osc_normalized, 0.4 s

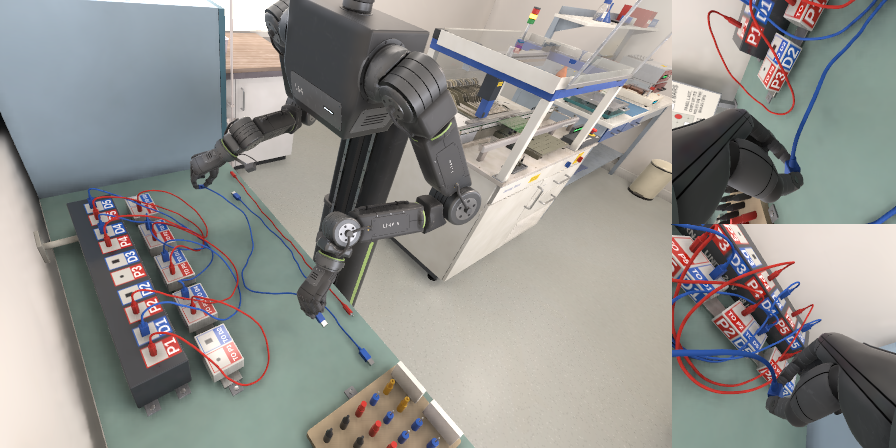R 321 -199 126, 11 -27 -96, 99 -4 13, 4, tips 13 28 104, 14 50 105, 6 38 53, -9 35 47, -18 35 42. L 257 287 78, -13 36 -92, -99 -3 13, 5, tips 14 -27 104, 13 -50 105, 6 -38 53, -9 -36 48, -18 -35 43. Base. Camera 611 612 743, -56 -53 -64, -77 61 18

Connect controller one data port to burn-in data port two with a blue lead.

[0.341, 0.398, 0.220, 0.415, -0.035, 0.045, 1.00, 0.000, 0.000, 0.000, 0.000, 0.000, 0.000, 0.000, 0.000, 0.000, 0.002, 0.008, -0.005, 0.000, 0.000, 0.000, 0.186, -0.113, 0.190, -0.391, -0.009, 0.041, 1.00, 0.000, 0.000, 0.000, 0.000, 0.000, 0.000, 0.000, 0.000, 0.000, 0.000, 0.000, 0.000, 0.000, 0.000, 0.000, 0.000, 0.000, 0.000]
